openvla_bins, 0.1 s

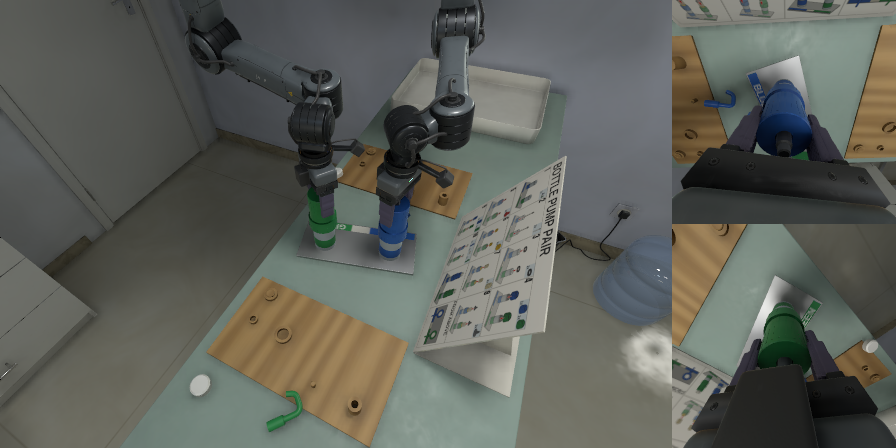R -35 -51 788, 4 65 76, -44 -67 60, 59. L 132 -29 759, 4 65 76, -65 60 -48, 60. Base. Camera 724, -4 -65 -76

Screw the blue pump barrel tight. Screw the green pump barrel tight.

128 128 128 130 157 162 116 128 128 128 130 157 162 115 128 128 128
